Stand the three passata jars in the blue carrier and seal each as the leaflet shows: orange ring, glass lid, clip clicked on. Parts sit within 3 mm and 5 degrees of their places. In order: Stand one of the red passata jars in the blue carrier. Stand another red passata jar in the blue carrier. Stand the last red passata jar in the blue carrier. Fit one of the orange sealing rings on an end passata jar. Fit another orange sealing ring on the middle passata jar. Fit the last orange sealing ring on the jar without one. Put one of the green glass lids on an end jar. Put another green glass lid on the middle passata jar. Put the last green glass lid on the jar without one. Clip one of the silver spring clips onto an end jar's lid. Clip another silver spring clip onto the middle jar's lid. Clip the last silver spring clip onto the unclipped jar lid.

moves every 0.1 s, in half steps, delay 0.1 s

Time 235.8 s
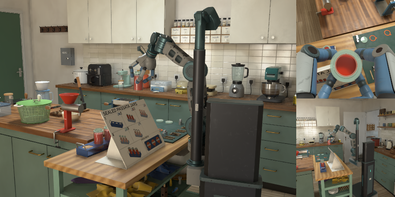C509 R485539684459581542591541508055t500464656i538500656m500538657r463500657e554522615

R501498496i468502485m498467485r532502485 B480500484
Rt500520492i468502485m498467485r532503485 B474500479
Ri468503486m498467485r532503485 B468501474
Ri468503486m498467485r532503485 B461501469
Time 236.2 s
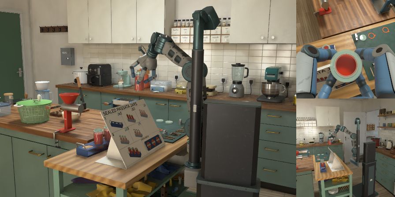C509 R487539681462581544591541503055t500464656i538500656m500538657r463500657e553522609

R502498498i468503486m498466485r532503485 B455501465
Rt500520493i468503486m498466485r532503485 B450502461
Ri468503486m498466485r532503485 B446502456
Ri468503486m497466485r532503485 B442502453
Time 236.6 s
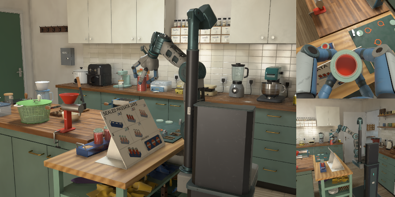C509 R491538674467581549591541492055t500464656i538500656m500538657r463500657e548522596

R500500500i468503486m497466485r532503485 B438503450
Ri468503486m497466485r533503485 B434503447
R502498500i468503486m497466485r533503485 B432503447
Ri468503486m497466485r533503485 B431504445
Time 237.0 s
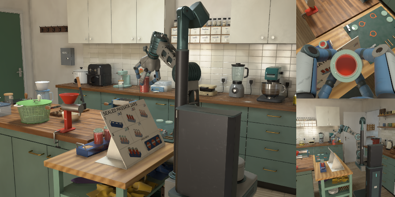C509 R494539664475581553588541478055t500464656i538500656m500538657r463500657e539522578

Ri468503486m497466485r533503485 B430504443
Ri468503486m497466485r533503485 B430504444
Ri468503486m497466485r533503485 B431504445
Ri468503486m497466485r533503485 B431504446
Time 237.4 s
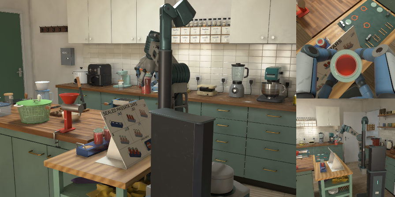C509 R496538652485581557583541463055t500464656i538500656m500538657r463500657e525522560

Ri468503486m497466484r533503485 B433504448
Ri468503486m497466484r533503485 B436503450
Ri468503486m497466484r533503485 B439503453
Ri468503486m497466484r533503485 B443503455
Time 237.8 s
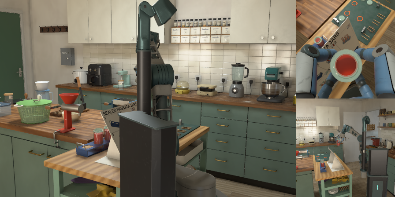C509 R496538642493581558577541451055t500464656i538500656m500538657r463500657e509522545

Ri468503486m497466484r533503485 B447503458
Ri468503486m497466484r533503485 B452502463
Ri468503486m497466484r533503485 B458502467
Ri468503486m497466484r533503485 B464502471
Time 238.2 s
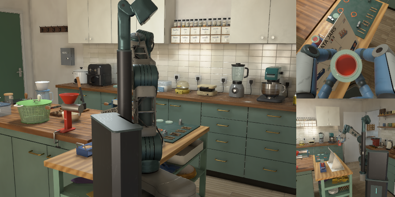C509 R494538632502581559569541441055t500464656i538500656m500538657r463500657e494522535

R502500500i468503486m497466484r533503485 B470501477
Ri468503486m497466484r533503485 B476501484
Ri468503486m497466484r533503485 B483501488
Ri468503486m497466484r533503485 B490501492
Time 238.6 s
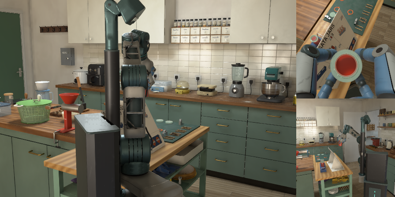C509 R492539627506581558565541436055t500464656i538500656m500538657r463500657e485522530

Rt500519493i468503486m497466484r533503485 B495501497
R500498498i468503486m497466484r533503485 B493501498
Ri468503486m497466484r533503485 B485501498
Ri468503485m497466483r533503484 B474501500
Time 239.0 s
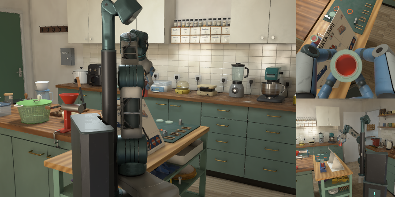C509 R491539626507581558564541435055t500464656i538500656m500538657r463500657e482522529

Ri468503485m497466483r533503484 B464500504
Ri468503485m497466483r533503484 B455500506
Ri468503486m497466484r533503484 B448500505
Ri469503486m497466484r533503484 B442500505
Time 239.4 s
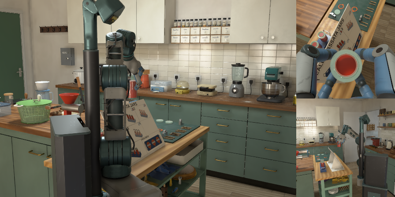C509 R475539620507581558563541435055t500464656i538500656m500538657r463500657e468522524

Ri469503486m497466484r533503484 B438499505
Ri469503485m497466483r533503484 B436499505
Ri469503485m497465483r533503484 B435499503
Ri469503485m497465483r533503484 B436499502
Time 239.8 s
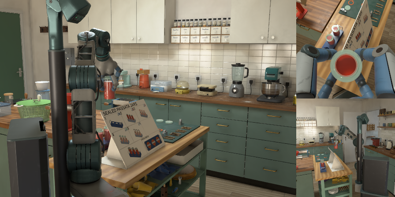C509 R448539610507581558564541435055t500464656i538500656m500538657r463500657e442522514

Ri469503486m497465483r533503484 B439499502
Ri469503486m497465483r533503484 B444499501
Ri469503486m497465483r533503484 B450499500
Ri469503486m497465483r533503484 B458499500
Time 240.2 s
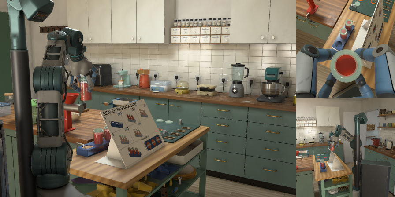C509 R423539600507581558564541435055t500464656i538500656m500538657r463500657e417522504

Ri469503486m496465483r533503484 B467499499
Ri469503486m496465483r534503484 B476499498
Ri469503486m496465483r534503484 B487499498
Ri469503486m496465483r534503484
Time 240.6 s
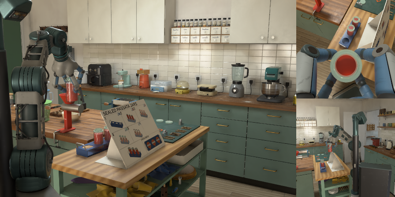C509 R410539595507581558564541435055t500464656i538500656m500538657r463500657e402522498

Ri469504486m496465483r534503484
Ri469504486m496465483r534503484
Ri469504486m496465483r534503484
Ri469504486m496465483r534504484
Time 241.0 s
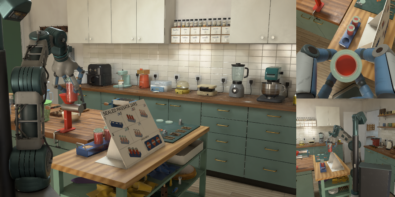C509 R411539595507581558564541435055t500464656i538500656m500538657r463500657e401522498

Ri469504486m496465483r534504484
Ri469504486m496465483r534504484
Ri469504486m496465483r534504484
Ri469504486m496465483r534504484
Ri469504486m496465483r534504484
Ri469504486m496465483r534504484 B500500500
R501504504500502500500i469504487m496465483r534504484
R501510513500504500500i469504487m496465483r534504484
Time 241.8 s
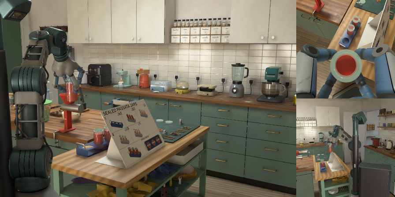C509 R411539595507581558564541435055t500464656i538500656m500538657r463500657e402522498

R502522529500506500500i469504487m496465483r534504484
R505534544500510500500i469504487m496465483r534504484
R506552557500514500500i469504487m496465483r534504484
R505566564500518500500i469504487m496465483r534504484
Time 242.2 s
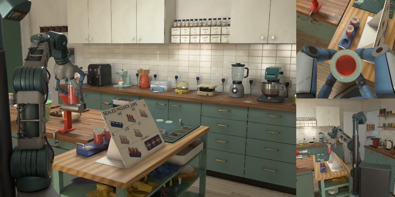C509 R412544601510581558560541432055t500464656i538500656m500538657r463500657e402523502

R506576567500520500500i469504487m496465483r534504484
R504580566500520500500i469504487m496465483r534504484
R505584564500520500500i469504487m496465483r534504484
R505584564500520500500i469504487m496465483r534504484
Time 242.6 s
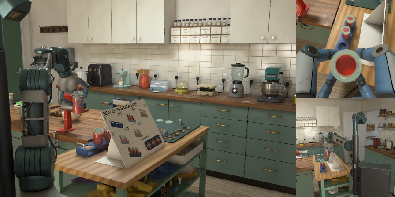C509 R413557614517582555552540424055t500464656i538500656m500538657r463500657e402525513

R506582567500520500500i469504487m496465483r534504484
R507580571500520500500t500518494i469504487m496465483r534504484
R506576575502520500500i469504487m496465483r534504484
R508574575502518500500i469504487m496465483r534504484
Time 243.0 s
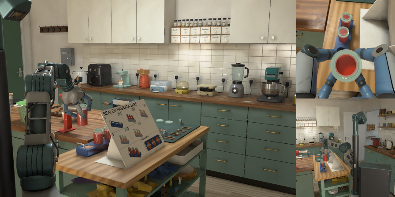C509 R415578630526582551538539416055t500464656i538500656m500538657r463500657e400533528

R507576565502514500500i469504487m496465483r534504484
R504576548500510500500i469504487m496465483r534504484
R502566529500506500500i469504487m496464483r534504484
R501552516502502500500i470504487m496464483r534504484
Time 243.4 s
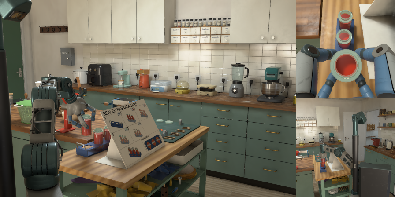C509 R417593643531582548529540413055t500464656i538500656m500538657r463500657e398546544

R500540508i470504487m496464483r534504484
R499530504i470504487m496464483r534504484e494506499
R500516502i470504487m496464483r534504484
Ri470504486m496464482r534504483
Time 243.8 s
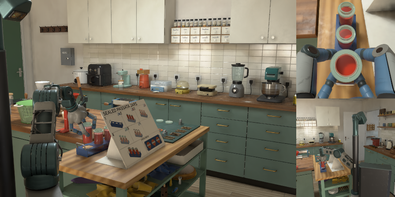C509 R417604646532582547527540412055t500464656i538500656m500538657r463500657e398549546

R502496498i470504486m496464482r534504483
Ri470504487m496464483r534504484
Ri470504487m496464483r534504484
R500504498i470504487m496464483r534504484
